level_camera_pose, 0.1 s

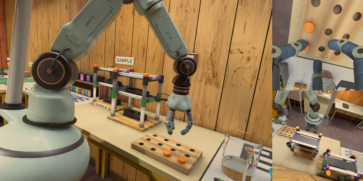R 178 269 628, -1 100 1, 78 0 63, 42, tips 0 -29 147, 25 15 146, -25 14 146. Base. Camera 401, 1 19 98, 100 -8 0
R544567407499600501578500563042t500500500i500500500m500500500 B500500500

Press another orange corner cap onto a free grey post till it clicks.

R548577398500600500580500560042
